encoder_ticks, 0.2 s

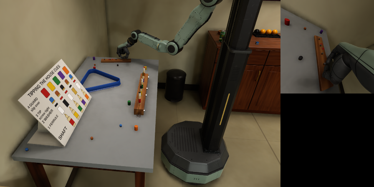R joints 30 24 76 2 -61 -3, 676 -315 29, 3 -2 -100, 89 -46 4, 0, tips 22 41 129, 25 66 131, 8 54 78, -13 50 70. Torso joints 693. Base. Camera 345 1323 767, 9 -83 -55, -99 -11 1
2389,2322,2911,2069,1356,2016,0,22,41,129,25,66,131,8,54,78,-13,50,70,693,0,0,2048

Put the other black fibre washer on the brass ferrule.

2373,2289,2982,2057,1317,2034,0,23,45,127,25,63,129,8,53,78,-13,50,70,693,0,0,2048
